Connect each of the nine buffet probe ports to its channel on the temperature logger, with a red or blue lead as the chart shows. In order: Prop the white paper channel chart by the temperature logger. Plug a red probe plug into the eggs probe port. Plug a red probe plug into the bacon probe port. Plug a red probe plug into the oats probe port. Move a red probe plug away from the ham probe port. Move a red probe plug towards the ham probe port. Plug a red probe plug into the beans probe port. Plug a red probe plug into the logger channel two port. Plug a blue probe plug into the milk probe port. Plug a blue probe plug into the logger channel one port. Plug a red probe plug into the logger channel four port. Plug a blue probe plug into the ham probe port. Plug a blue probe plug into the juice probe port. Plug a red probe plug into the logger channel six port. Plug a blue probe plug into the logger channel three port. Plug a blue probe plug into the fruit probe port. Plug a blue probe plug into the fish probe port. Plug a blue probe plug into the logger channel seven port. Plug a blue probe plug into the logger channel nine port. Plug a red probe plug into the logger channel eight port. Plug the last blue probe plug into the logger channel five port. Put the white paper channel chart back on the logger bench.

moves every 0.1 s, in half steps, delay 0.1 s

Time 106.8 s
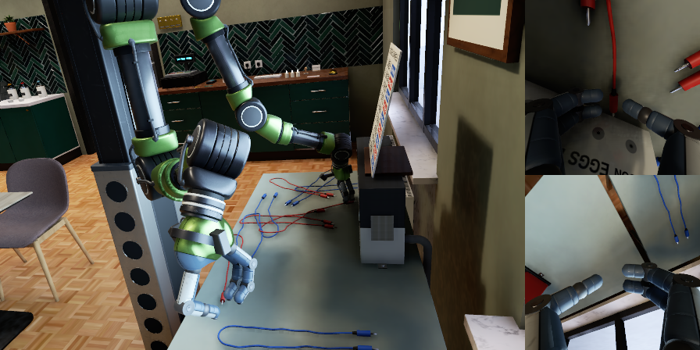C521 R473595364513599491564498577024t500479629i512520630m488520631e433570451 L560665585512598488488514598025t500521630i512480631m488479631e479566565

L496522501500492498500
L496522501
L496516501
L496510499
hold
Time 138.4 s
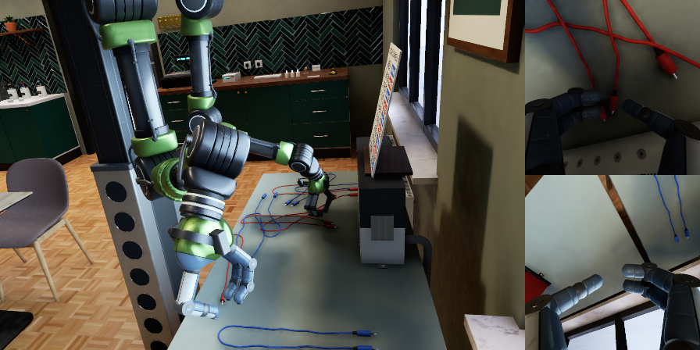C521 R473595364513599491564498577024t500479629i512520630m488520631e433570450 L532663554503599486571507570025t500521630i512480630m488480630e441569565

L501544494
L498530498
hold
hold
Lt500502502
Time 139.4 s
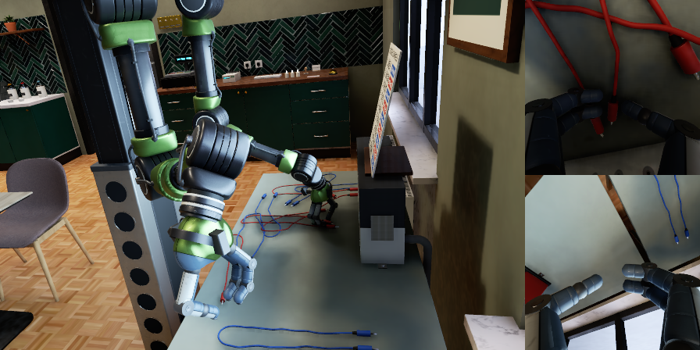C521 R473595364513599491564498577024t500479629i512520630m488520631e433570450 L534669553504599487572506569022t500519627i512480630m488481631e446570564

Lt500498502i500504500m500505500
Lt500498502i500504500m500505500
Lt500498503i500504501m500505500
Lt500498503i500504501m500505500
Lt500504503i500504501m500499500
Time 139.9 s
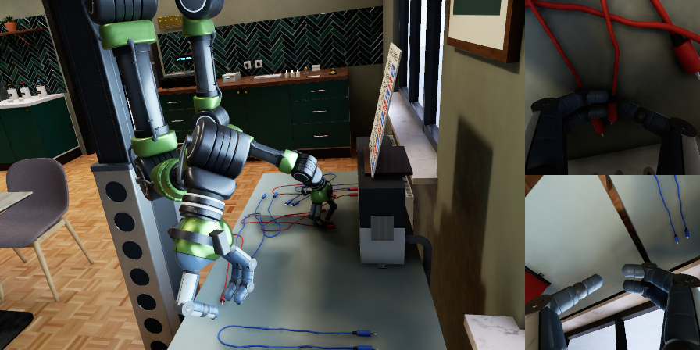C521 R473595364513599491564498577024t500479629i512520630m488520631e433570450 L534670553504599487572506569010t500514627i512487630m488488631e446570564

Li500504501m500499500
Lt500499500i500501499m500503498
Lt500493497i500504497m500508496
Lt500488494i500508495m500512494
Lt500488494
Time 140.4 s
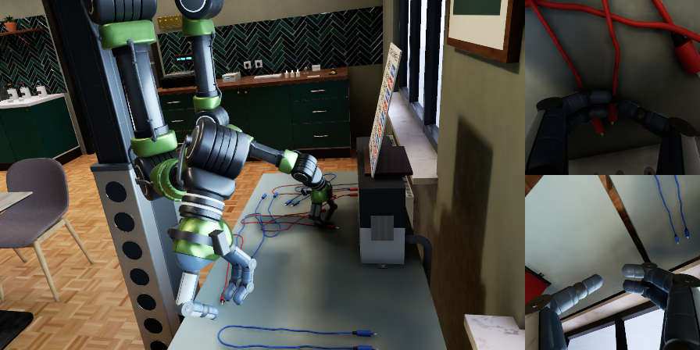C521 R473595364513599491564498577024t500479629i512520630m488520631e433570450 L534670552504599487572506569006t500513626i512490629m488489630e447570564

Lm500511494
hold
Lt500490495
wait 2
L494504501
L494498501
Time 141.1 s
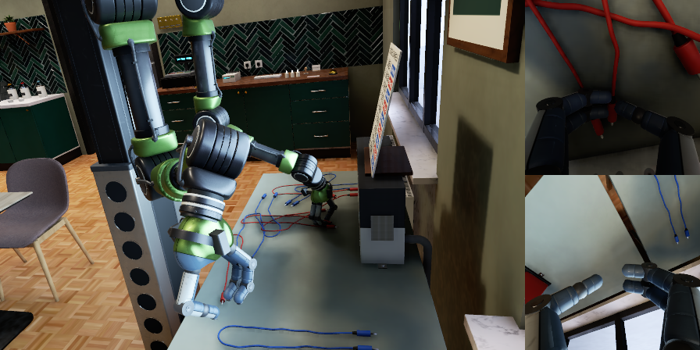C521 R473595364513599491564498577024t500479629i512520630m488520631e433570450 L534670552504599487572507569004t500511626i512491628m488489630e447570564

L494492501
L495484503
L497462503
L498438502500498498500
L506410507500490500500
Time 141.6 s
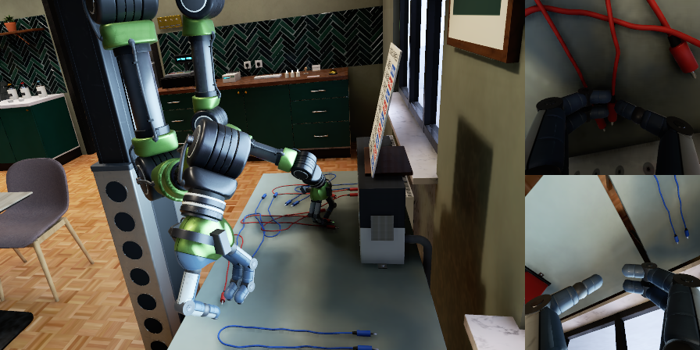C521 R473595364513599491564498577024t500479629i512520630m488520631e433570450 L533666553503599487572507569004t500511626i512490629m488489630e445570564

L514392516498478500500
L531392532498456502500
L547410547497436505500
L552470552497428505500
L551530548497432503500
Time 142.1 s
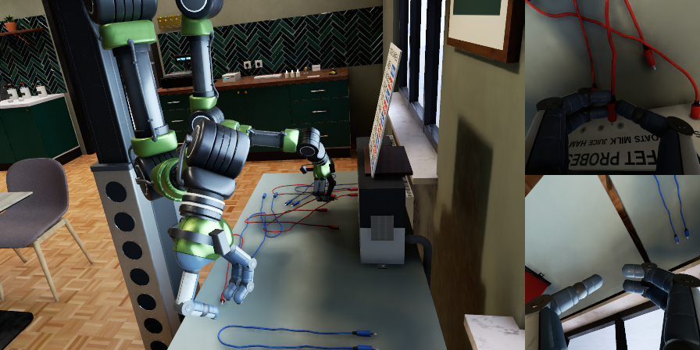C521 R473595364513599491564498577024t500479629i512520630m488520631e433570450 L540647559506599486548509587004t500511626i512490629m488489630e445570563

L548562533498452502500
L548560514
L543546501500488500500
L536536496
L525524495
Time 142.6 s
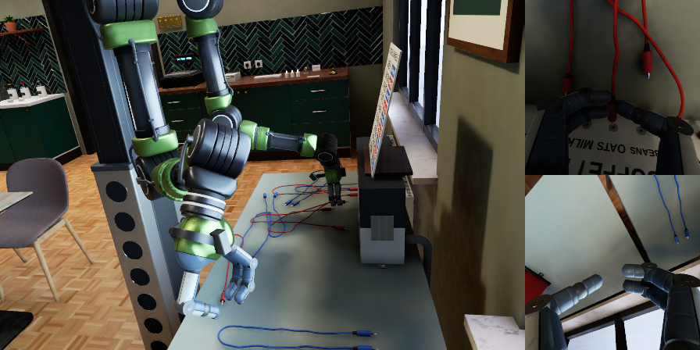C521 R473595364513599491564498577024t500479629i512520630m488520631e433570450 L549657562508599487528510595004t500511626i512490629m488489630e458570562

L518514496
hold
L504504499
hold
hold
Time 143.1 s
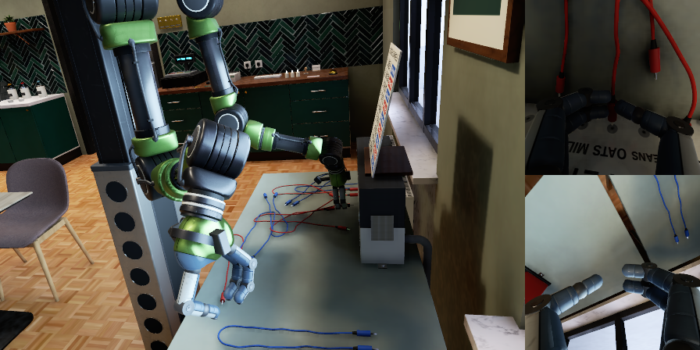C521 R473595364513599491564498577024t500479629i512520630m488520631e433570451 L552660561508599487527510596004t500511626i512490629m488489630e463570561

hold
L508504498500502500500
L516508497
L522508497
L522504497
L522500497
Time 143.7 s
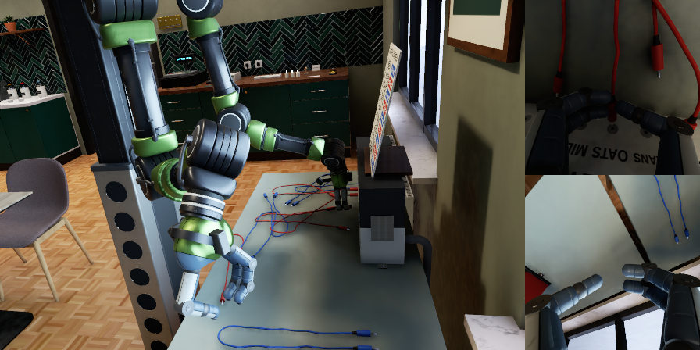C521 R473595364513599491564498577024t500479629i512520630m488520631e433570451 L554661561508599487528510595004t500511626i512490629m488489630e467569561

L520498496
L516498497
hold
L506498499
hold
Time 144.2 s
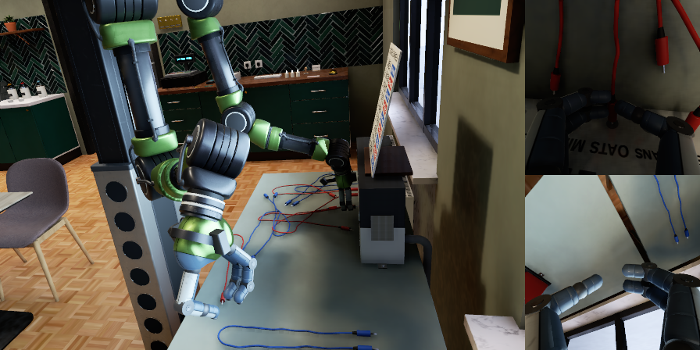C521 R473595364514599491564498577024t500479629i512520630m488520631e433570451 L557661560508599487528510595004t500511626i512490629m488489630e470569560

hold
L514496497t500487492i500511494m500514493
L522494495t500487491i500512493m500514492
L527494494t500487491
L532492495m500515492
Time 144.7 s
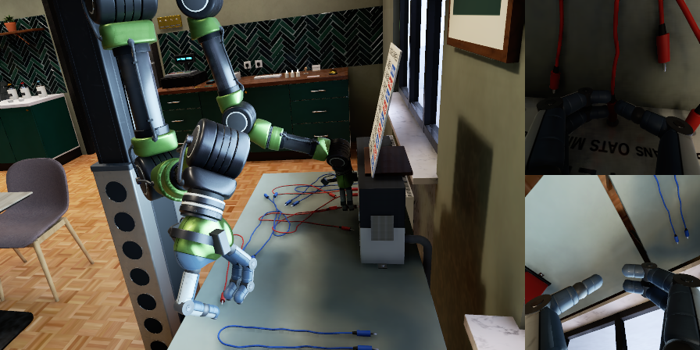C521 R473595364513599491564498577024t500479629i512520630m488520631e433570450 L558661560508599487528510595004t500511626i512490629m488490630e471569560

L532490495
L532490495
L523494495t500488494i500511494m500514492
L523496495t500491495i500509495m500512493
hold
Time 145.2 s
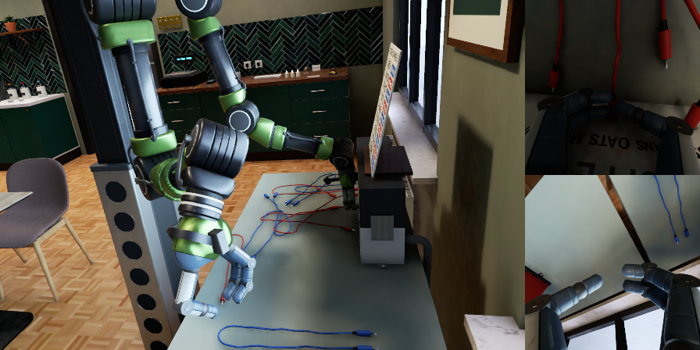C521 R472595364514599491564498577024t500479629i512520630m488520631e433570450 L560661560507599487528510595003t500510625i512491629m488490631e473568560

L522498495t500493497i500507497m500510495
L514500497t500495499i500505498m500508496
L506504499t500498500i500504499m500506497
L496506501t500500501i500502499m500504498
L490508502
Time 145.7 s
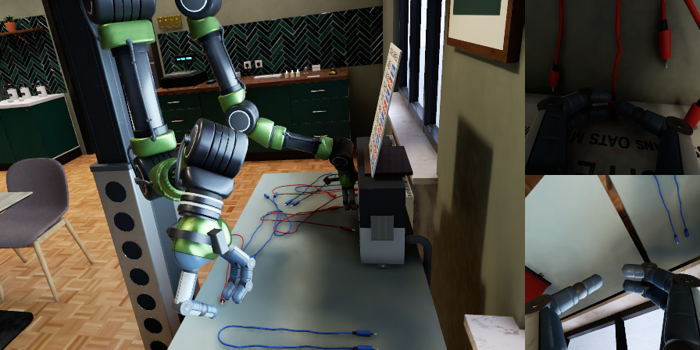C521 R472595364514599491564498577024t500479629i512520630m488520631e433570450 L560661560508599487528510595004t500511626i512491630m488490631e473568560

L490508502t500500501i500501499
hold
Lt500499501
hold
hold
L494502501t500500501i500501500m500502499
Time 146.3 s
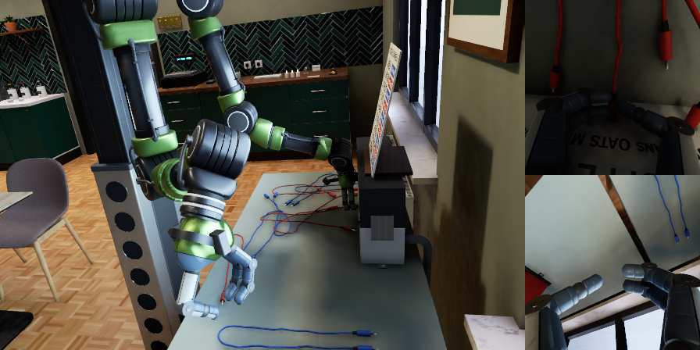C521 R473595364513599491564498577024t500479629i512520630m488520631e433570450 L559661560509599487529510595005t500512627i512490630m488490631e471568560

L496498499t500504502i500496500m500497499
Lt500508503i500491501m500492500
L496498501t500509503i500490501m500491500
Lt500507501
Lt500503500
L498498500
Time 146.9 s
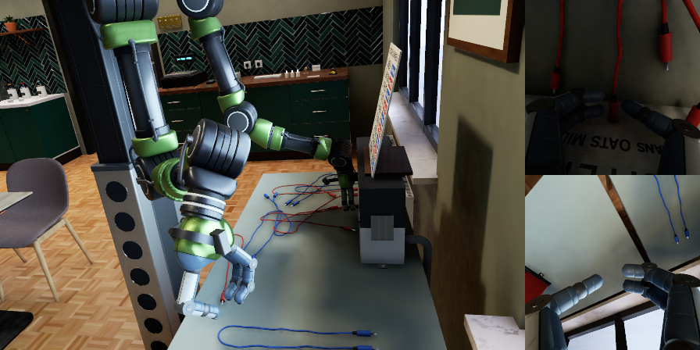C521 R473595364513599491564498577024t500479629i512520630m488520631e433570451 L559661560508599487528510595023t500521630i512481631m488481631e471568560

hold
hold
L490478502
L480458504
L460446506500502500500
L445448502500506500500
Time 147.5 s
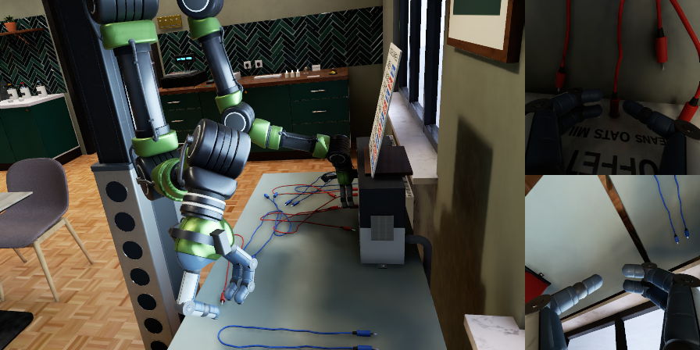C521 R473595364513599491564498577024t500479629i512520630m488520631e433570451 L556656560508599487529510595025t500522629i512480631m488480631e466569561

L441466464502522500500
L447486423503540497500
L453502396503552497500
L461510394503554497500
L473520422502540498500
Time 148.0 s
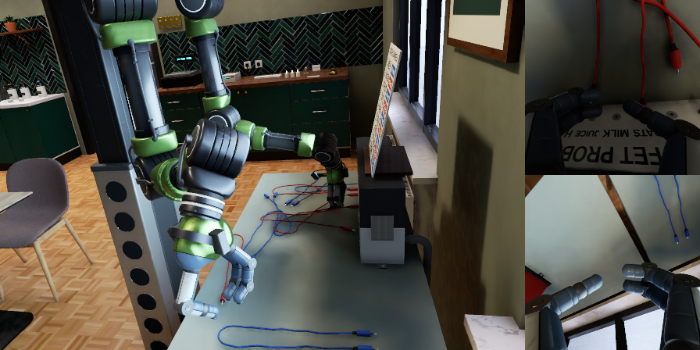C521 R473595364513599491564498577024t500479629i512520630m488520631e433570451 L547652549507599488548508587025t500522629i512480631m488480631e456570562

L483530457
L490530484
L497522497
L498512500
hold
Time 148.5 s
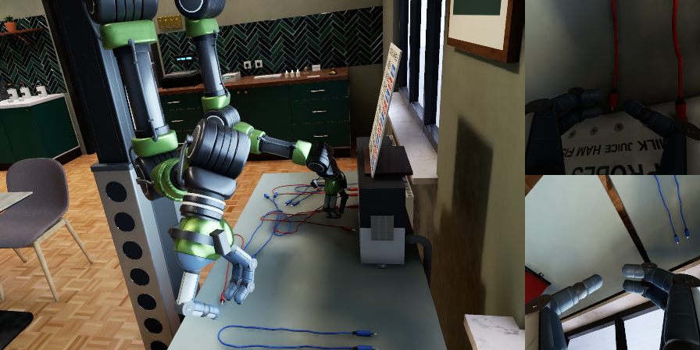C521 R473595364513599491564498577024t500479629i512520630m488520631e433570450 L544657541506599487559507580025t500522629i512480631m488480631e455570562

hold
hold
hold
L510520492
L519540484
L522552481
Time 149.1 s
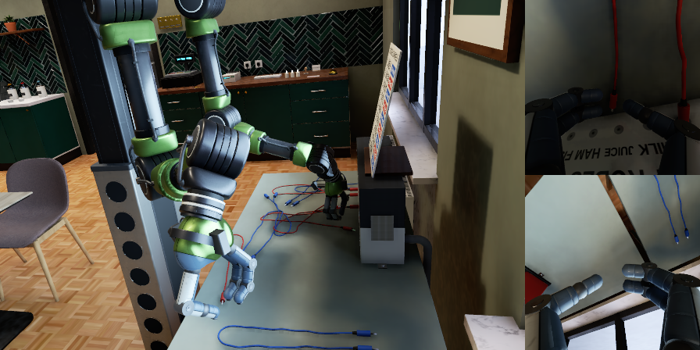C521 R473595364513599491564498577024t500479629i512520630m488520631e433570451 L545659540506599487559507580025t500522629i512480631m488480631e456570561

L517554484
L510550490
L501544496
L498530500
hold
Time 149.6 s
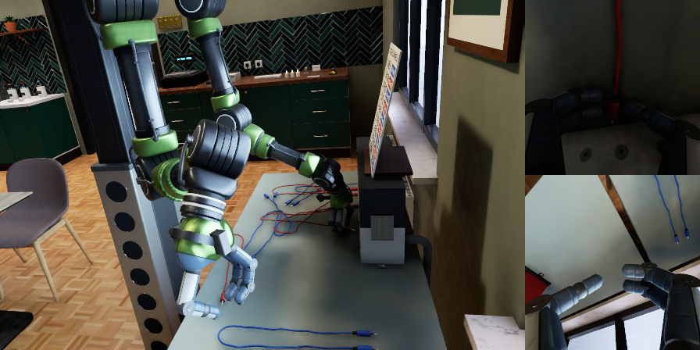C521 R473595364513599491564498577024t500479629i512520630m488520631e433570451 L548669538506599487559507580024t500520628i512480631m488480631e464569558

hold
Lt500502503
hold
Lt500503504
Lt500498503i500505500m500505500
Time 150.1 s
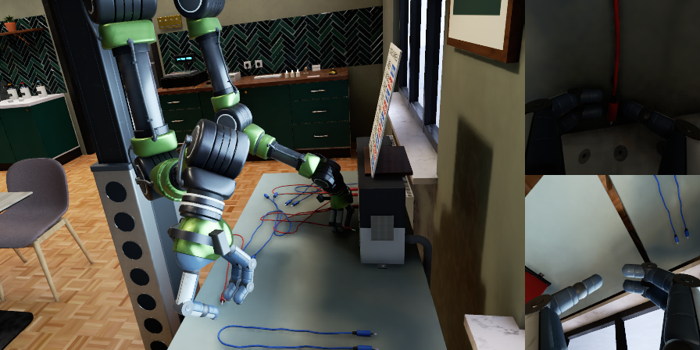C521 R473595364513599491564498577024t500479629i512520630m488520631e433570451 L548669538506599488559506580023t500520627i512479630m488480631e465569558

Lt500498502
Lt500497502i500505500m500505500
Lt500498502i500505500m500505500
Lt500498503m500505500
Lt500498503i500504501m500505500
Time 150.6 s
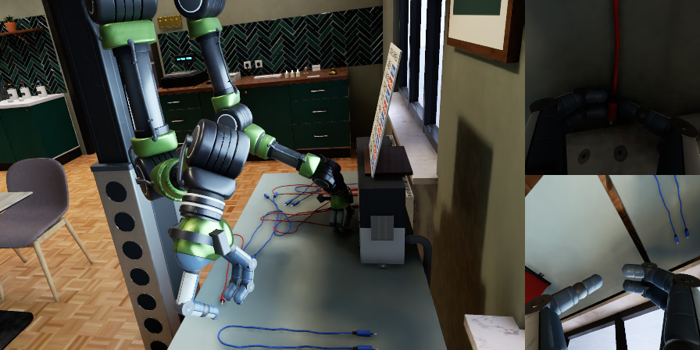C521 R473595364513599491564498577024t500479629i512520630m488520631e433570450 L549669538506599488559506580010t500514627i512487630m488487631e466569558

Lt500503503i500504501m500501500
Lt500504502i500504501
Lt500500501i500501500m500503498
Lt500494498i500503498m500507496
Lt500488494i500507496m500511494
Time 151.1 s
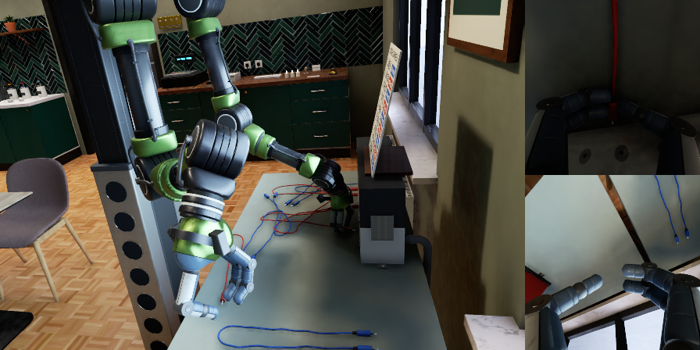C521 R473595364513599491564498577024t500479629i512520630m488520631e433570450 L549669538506599488559506580008t500514627i512490630m488489631e466569558

Lt500488493i500509495m500511493
Lm500511494
Lt500490495
hold
hold
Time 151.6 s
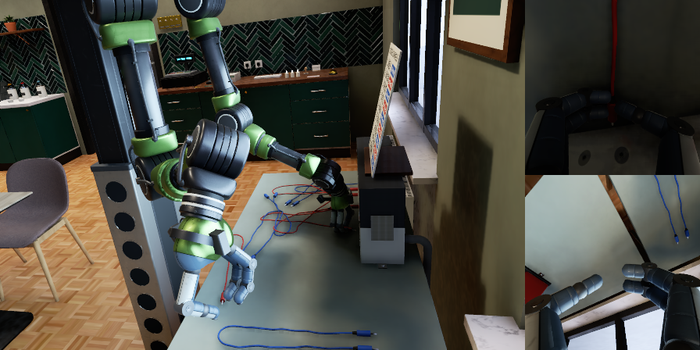C521 R473595364513599491564498577024t500479629i512520630m488520631e433570450 L548670537506599487559507580004t500511625i512490628m488489630e466569557

hold
L495504503
L495502503
L495500503
L495498503
L495494503
L495492503
L496486501
L492472493500502500500
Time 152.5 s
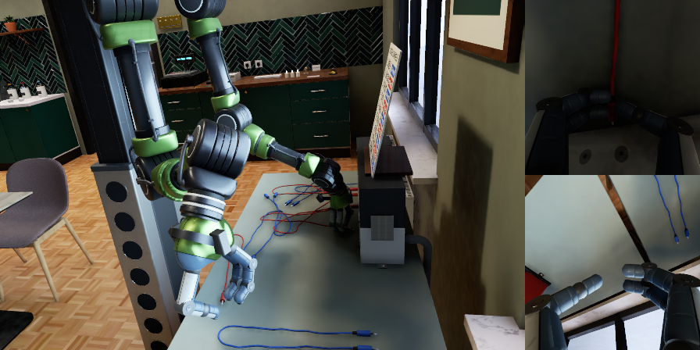C521 R473595364513599491564498577024t500479629i512520630m488520631e433570451 L548669538505599487559507580004t500511626i512490629m488489630e465569558

L484458483500506500500
L470458464500520500500
L455464444500534500500
L448476431500544500500
L446486428500548500500
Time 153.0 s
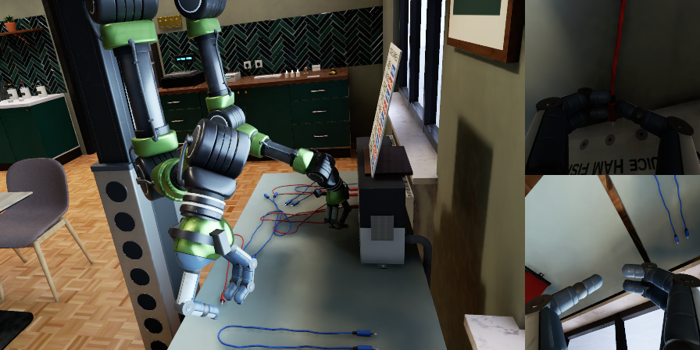C521 R473595364513599491564498577024t500479629i512520630m488520631e433570451 L543662531504599487568507573004t500511626i512490629m488489630e459570560

L452496439498544500500
L461504451498536500500
L472518467498526500500
L481530479498516500500
L490538490
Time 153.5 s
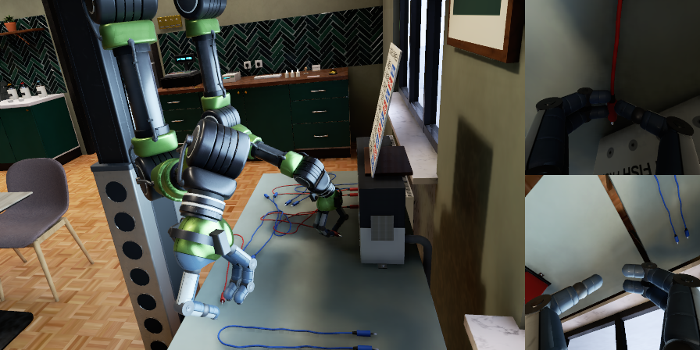C521 R473595364513599491564498577024t500479629i512520630m488520631e433570450 L535663520500599486585507553004t500511626i512490629m488489630e454570562

L493540495498504500500
L498528498
L498516500
hold
hold
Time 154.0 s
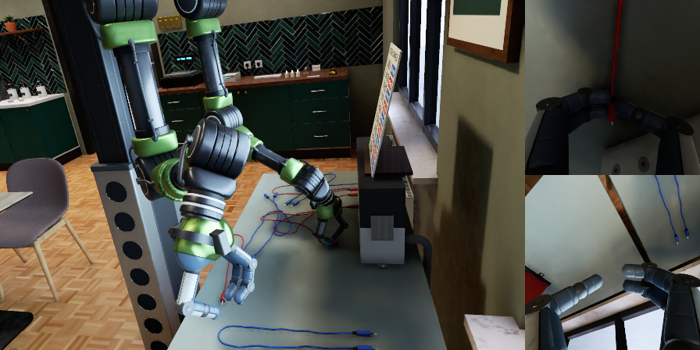C521 R473595364513599491564498577024t500479629i512520630m488520631e433570450 L534669519500599486586508550004t500511626i512490629m488489630e456570560

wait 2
Lt500495497i500504497m500507496
Lt500503501i500496500m500498499
Lt500509503i500491501m500491500
Lt500510503i500490501m500490500
hold
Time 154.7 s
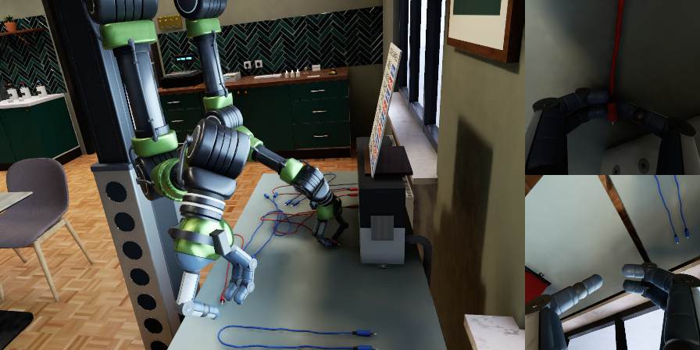C521 R473595364513599491564498577024t500479629i512520630m488520631e433570451 L534669519500599486586508550011t500514627i512486629m488486630e456570560

Li500497500m500497500
Lt500503501i500499500
hold
hold
L500476502t500502502
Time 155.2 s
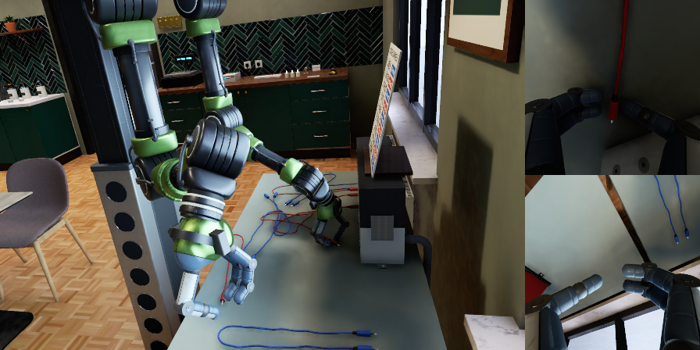C521 R473595364513599491564498577024t500479629i512520630m488520631e433570451 L534669519500599486586507550025t500521629i512480630m488479630e456570560

L499450504500498500500
L501432522500488500500t500500501
L502430549500472500500t500499499
L503442589500448500500
L506454625500428500500t500499499
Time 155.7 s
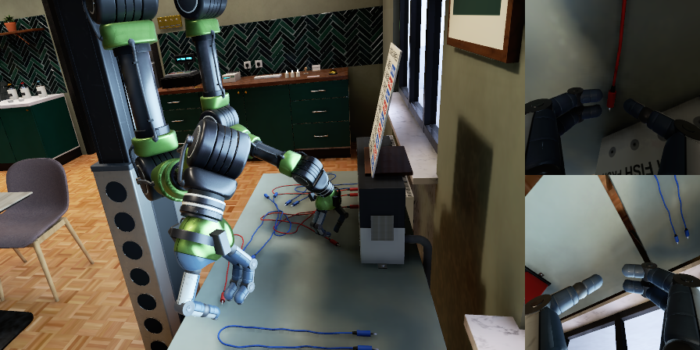C521 R473595364513599491564498577024t500479629i512520630m488520631e433570450 L534660522501599486583507555026t500522630i512480630m488479630e452570563

L508466650500414500500
L508474662502406500500
L511482665502402500500
L509488668502402500500
L510496660502406500500
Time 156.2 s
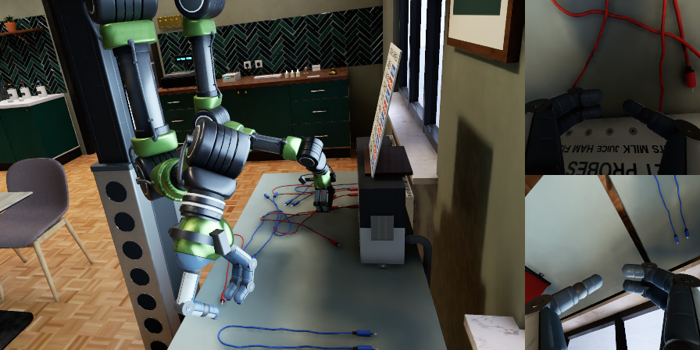C521 R473595364513599491564498577024t500479629i512520630m488520631e433570450 L537653550508599488541508591025t500522629i512480630m488480630e446570564

L507504646502414500500
L504518605502438502500
L501530563502464502500
L500530529
L500522510502494500500
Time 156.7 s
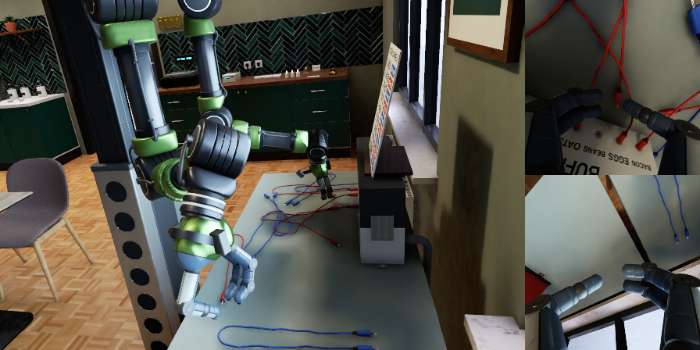C521 R473595364513599491564498577024t500479629i512520630m488520631e433570450 L538655576513599493489508599025t500522629i512480630m488480630e452570562

L499512504
hold
hold
hold
hold
L515520501t500499500i500501500m500501500
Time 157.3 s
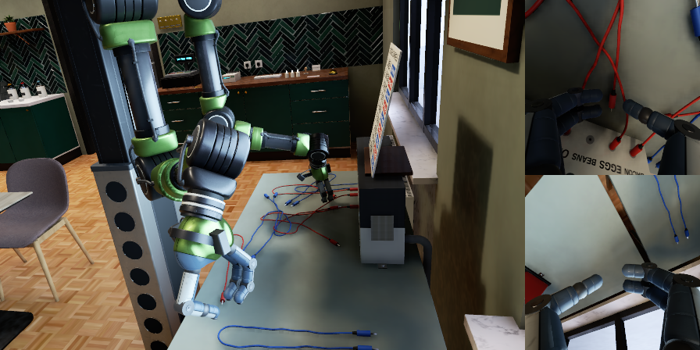C521 R473595364513599491564498577024t500479629i512520630m488520631e433570451 L538658577513599494488507599025t500522629i512480630m488480630e453570562

L527540500500502500500t500494497i500504498m500504498
L531552500t500499500i500501500m500501500
L522554499t500494497i500505498m500505498
L513550501t500500501i500501501m500501501
L502544502t500497499i500502500m500502500
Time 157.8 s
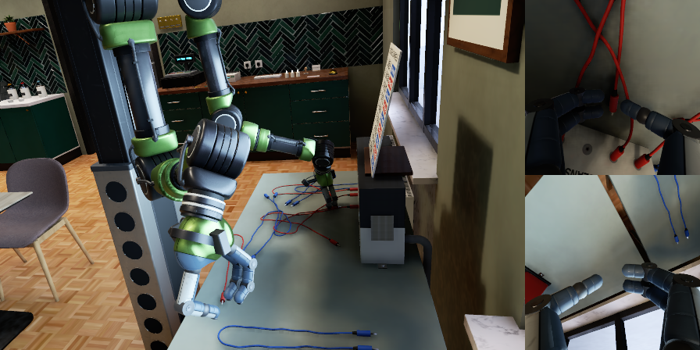C521 R473595364513599491564498577024t500479629i512520630m488520631e433570450 L543665577513599494488507599019t500518628i512482629m488482630e460570562

L498530502t500502502i500499501m500499501
Li500500501m500500501
L496512499t500503504
Lt500504504
Lt500504505
